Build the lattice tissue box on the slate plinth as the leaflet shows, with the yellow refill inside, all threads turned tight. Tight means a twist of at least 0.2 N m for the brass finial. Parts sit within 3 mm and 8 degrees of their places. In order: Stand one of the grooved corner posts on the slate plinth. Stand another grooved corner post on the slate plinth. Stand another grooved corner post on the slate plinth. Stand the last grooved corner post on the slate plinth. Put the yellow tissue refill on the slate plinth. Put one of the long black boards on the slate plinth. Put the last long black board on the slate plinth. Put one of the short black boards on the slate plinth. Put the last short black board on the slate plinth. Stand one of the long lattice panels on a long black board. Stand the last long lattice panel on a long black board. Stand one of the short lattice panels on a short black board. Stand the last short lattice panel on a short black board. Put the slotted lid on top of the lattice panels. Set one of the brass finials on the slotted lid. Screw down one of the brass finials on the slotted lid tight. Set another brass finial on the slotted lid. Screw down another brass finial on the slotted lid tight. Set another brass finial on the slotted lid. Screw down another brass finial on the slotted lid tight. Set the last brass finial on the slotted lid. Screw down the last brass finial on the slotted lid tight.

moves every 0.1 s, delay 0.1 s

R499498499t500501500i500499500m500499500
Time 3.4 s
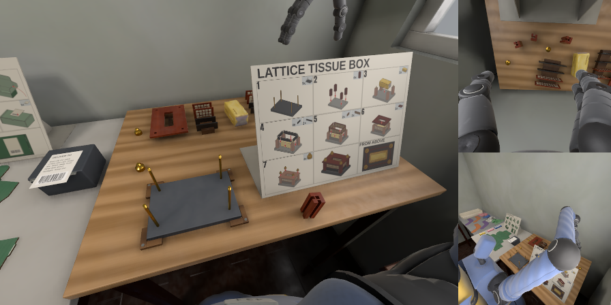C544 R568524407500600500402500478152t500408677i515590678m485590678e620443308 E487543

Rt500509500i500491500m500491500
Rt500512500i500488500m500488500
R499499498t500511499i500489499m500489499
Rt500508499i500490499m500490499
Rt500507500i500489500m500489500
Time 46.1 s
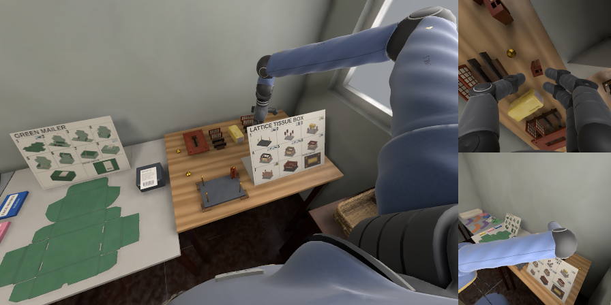C548 R544662437500600500468500405035t500471676i515528678m485528678e623531375 E481548

R498510498
R499514498
R499515498
R500514498
R500510498
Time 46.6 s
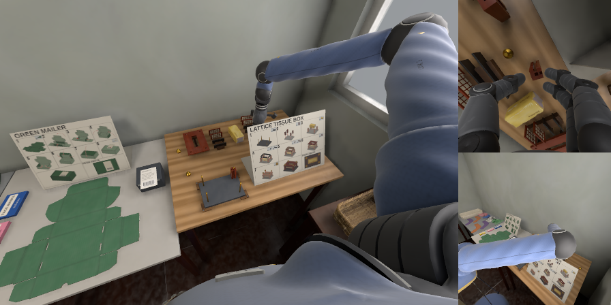C548 R544669436500600500468500405035t500471676i515528678m485528678e621535376 E481548

R500505498
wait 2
R499498499
hold
Rt500505500i500495500m500495500
hold
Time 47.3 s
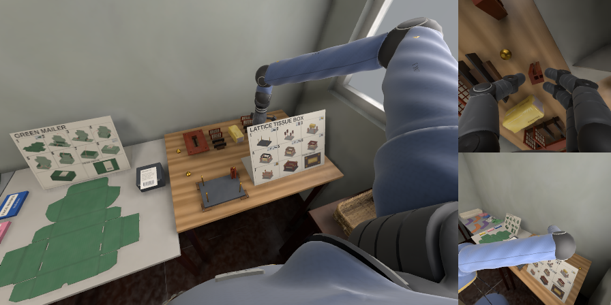C548 R544671436500600500468500405035t500471676i515528678m485528678e621536377 E481548

Ri500495500m500495500
Rt500505500i500495500m500495500
Rt500505500i500495500m500495500
Ri500495500m500495500
Rt500505500i500494500m500495500
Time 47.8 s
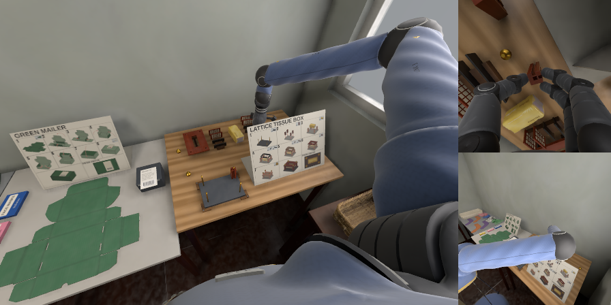C548 R544671436500600500468500405020t500478676i515521678m485521678e621536376 E481548

Rt500499500i500499500m500495500
Rt500499500i500500499m500495500
Rm500495500
Rm500495500
Rm500495500
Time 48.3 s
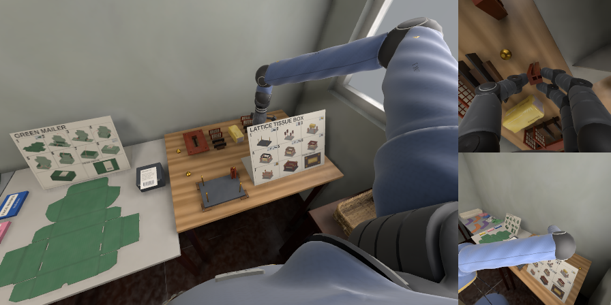C548 R544671436500600500468500405016t500478677i515520678m485514678e621536376 E481548

Rm500494500
Rt500511496i500492498m500493497
Rt500522490i500483493m500486492
Rt500529485i500476490m500481489
Rt500525487i500474489m500486492
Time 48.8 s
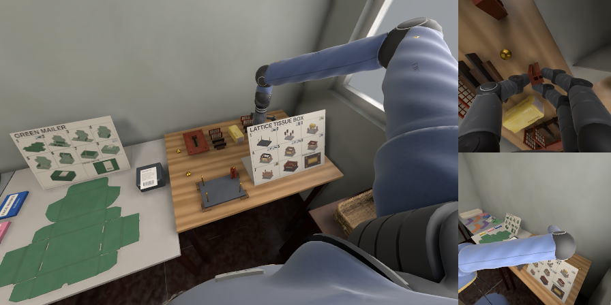C548 R544671436500600500468500405007t500483675i515520678m485504675e621536376 E481548

Rt500522490m500491496
Rt500515494i500475490m500501501
Rt500514494i500476490m500502501
Rm500502501
R499495499
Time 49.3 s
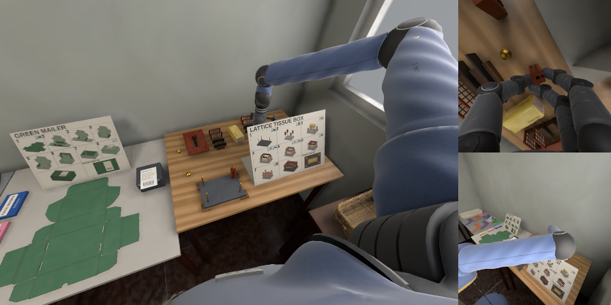C548 R544671436500600500468500405002t500485674i515522679m485498673e621537376 E481548

R499488499
R495481496
R487477492e493489502
R475475486500499500500
R463474480
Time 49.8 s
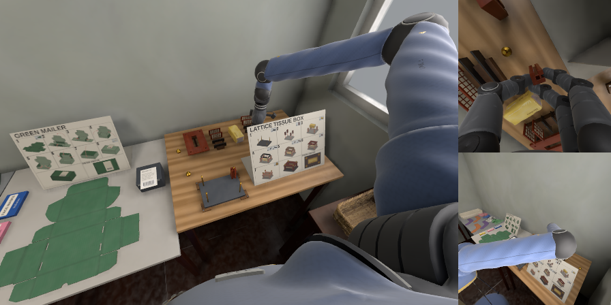C548 R541665435500600500468500405002t500485674i515522679m485498673e621533376 E481548

R456476475499498499500t500516493i500474489m500501501
R454477474499497499500t500519491i500472487m500499500e474488510
R455478472500495500500t500521490i500469486m500497500e477488508
R455478468500494501500t500522489i500468485m500496499e478489507
R457480465499492500500m500497499e475490508
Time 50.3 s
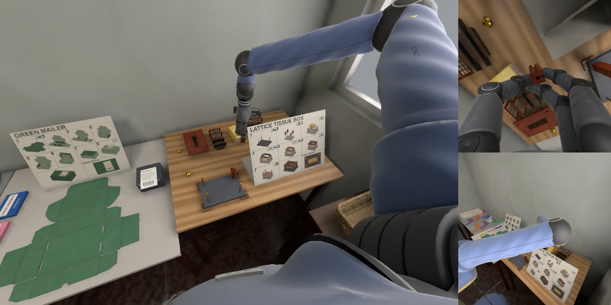C548 R519652422500600501473501404002t500485674i515522679m485498673e610526380 E481548

R459482463499489500500e476490507
R461485461499489500500e478491506
R463488457499491500500e477493506
R464491455499493500500e476497507
R465493455499496501500e475497506
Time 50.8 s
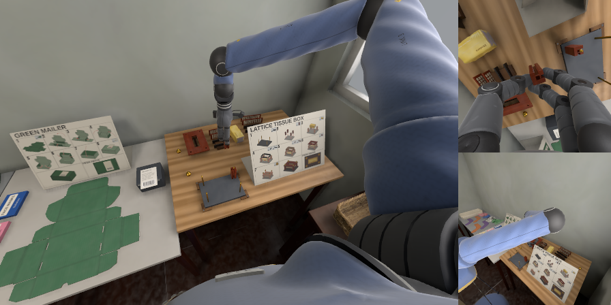C548 R497644401500600501491501400001t500485674i515522678m485497673e596519383 E481548

R468495456499498501500i500467484m500499499
R470496458
R473497461
R475497463500500500500
R477497465e473499504
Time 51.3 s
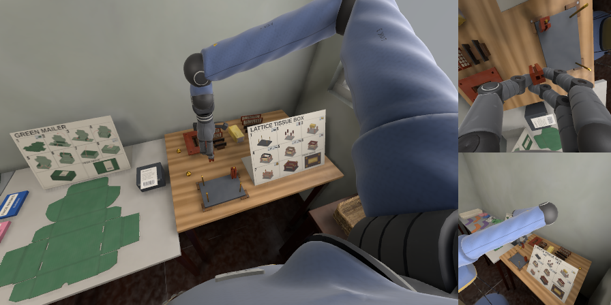C548 R480641378499600500495500400002t500486674i515522678m485498673e581517387 E481548

R478498468e475498503
R482498474i500467483m500499500
R487498480
R492498488
hold
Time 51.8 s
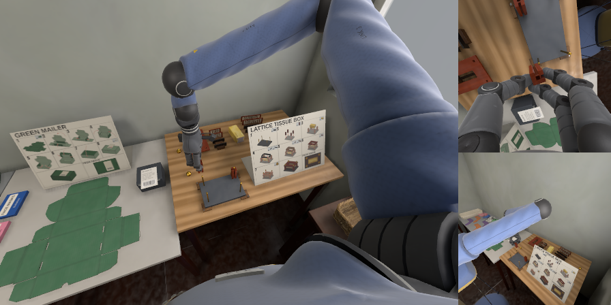C548 R470641363500600501495501400002t500486674i515522678m485498673e567516388 E481548

Ri500466483m500500501
hold
R499498498
hold
hold
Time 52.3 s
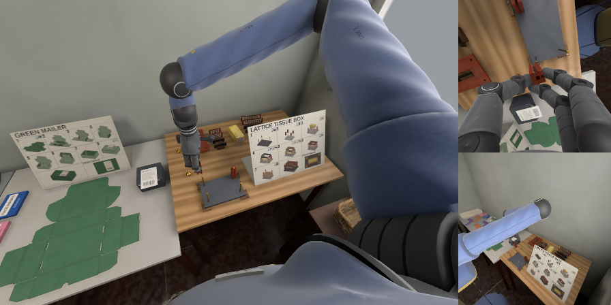C548 R469641362499600500495500400002t500485674i515521678m485498674e566516388 E481548

hold
R502503499495498497500
R505508500490497494500
R503509500493498495500i500466482m500501501
R501508499
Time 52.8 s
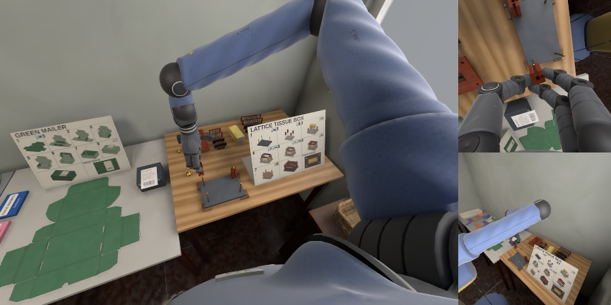C548 R471643362505600492497492400002t500485674i515521678m485498674e565518389 E481548

R500506498
R500505498
R499504498
R499503499
R500502499
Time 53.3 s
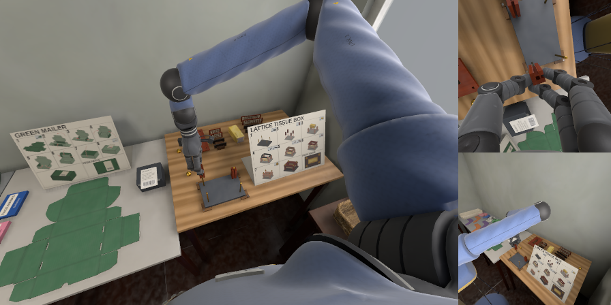C548 R471647362506599491498491400002t500485674i515521678m485498674e564521390 E481548

R501502499t500521490i500465482m500502502
R500501500
R497500500
R496500498
R497500496
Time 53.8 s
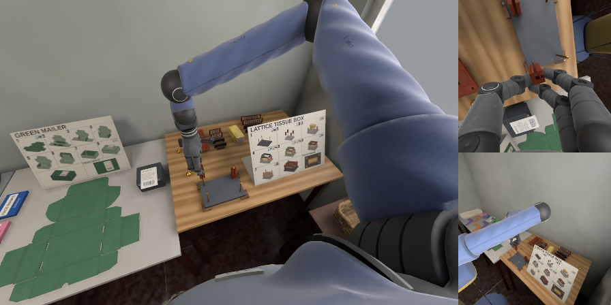C548 R470648362506599491498491400002t500485675i515521678m485498674e563522390 E481548

R500500496
R502500497
R502500499
R501501500
R500502499e500500500
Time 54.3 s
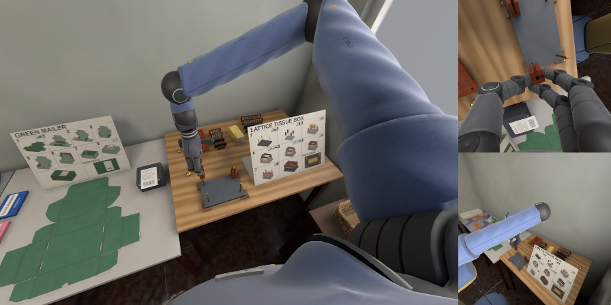C548 R471649362506599491498492400002t500485675i515521678m485498674e564523390 E481548

R499504498i500465481m500503501
hold
hold
hold
R500499498501500499500i500466482
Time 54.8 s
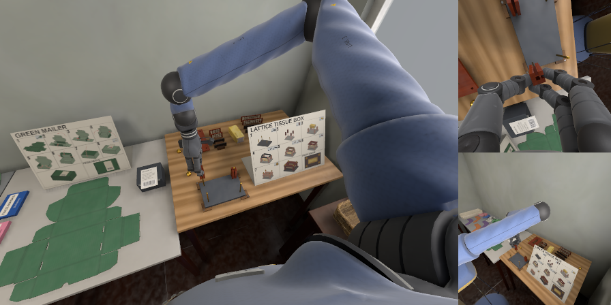C548 R471649362506599492498492400002t500486674i515521677m485498674e563522390 E481548

R499496498502500499500
R498497498i500464480
R498499499
R500500500i500465481
R502500500i500466482
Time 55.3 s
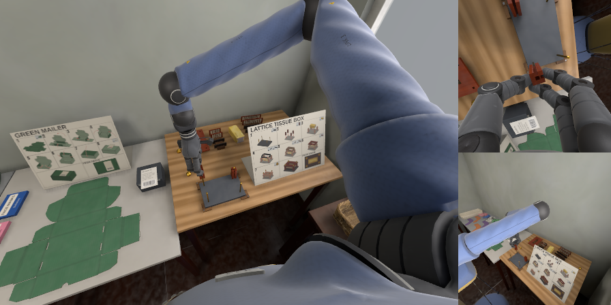C548 R470649362507600493498493400002t500485674i515521677m485499674e562521390 E481548

R502500498
R501500495
R499500496i500465481
R497500497
R497501499
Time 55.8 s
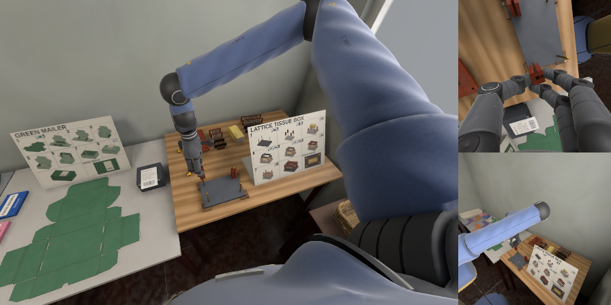C548 R471649361506600493498494400002t500485674i515521677m485499674e562522390 E481548

R498501500
R500501499
R501502498
hold
hold
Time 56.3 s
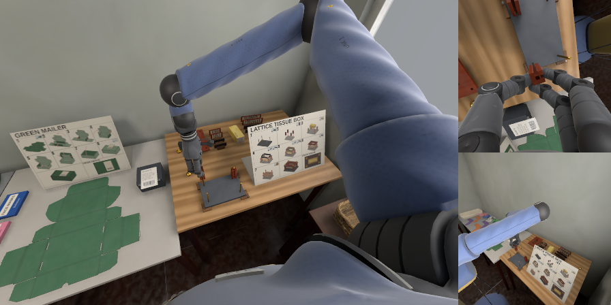C548 R471651361506600493498493400002t500485674i515521677m485499674e561523390 E481548

Rt500521490m500503502
hold
R499500499
R499506499
R499513498
R499520498m500499500
